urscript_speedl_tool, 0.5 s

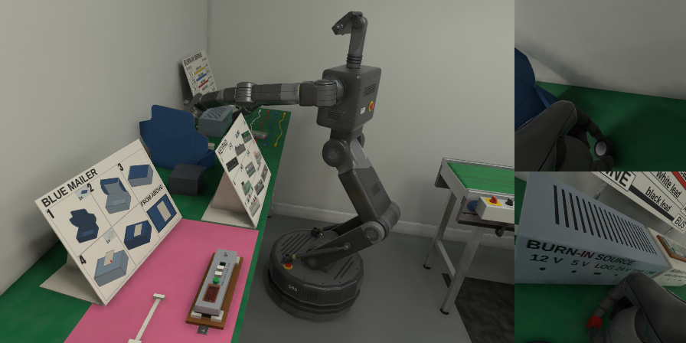R -51 705 1951, 0 100 0, -70 0 71, 5, tips 15 32 124, 16 60 126, 6 44 74, -10 40 66, -22 39 60. L -315 709 1700, 0 100 0, 73 0 69, 9, tips 15 -31 124, 15 -66 125, 7 -44 69, -9 -40 61, -21 -40 55. Base. Camera 726, 4 44 90, 100 -8 0

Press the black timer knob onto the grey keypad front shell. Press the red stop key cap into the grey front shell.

speedl(in_tool([-0.003, -0.002, -0.015, 0.00, 0.00, 0.00]), a=5) # right
rq_move(255) # right
set_thumb([0.004, 0.031, -0.011]) # right
set_index([0.006, -0.028, -0.013]) # right
set_middle([0.000, 0.000, -0.011]) # right
set_ring([0.000, 0.000, -0.009]) # right
set_little([0.002, 0.000, -0.006]) # right
speedl(in_tool([-0.001, 0.001, -0.017, 0.00, 0.00, 0.00]), a=5) # left
rq_move(255) # left
set_thumb([0.000, 0.000, 0.000]) # left
set_index([0.000, 0.000, 0.000]) # left
set_middle([0.000, 0.000, -0.008]) # left
set_ring([-0.002, -0.002, -0.006]) # left
set_little([-0.001, -0.002, -0.007]) # left
set_base([0.000, 0.000, 0.000])
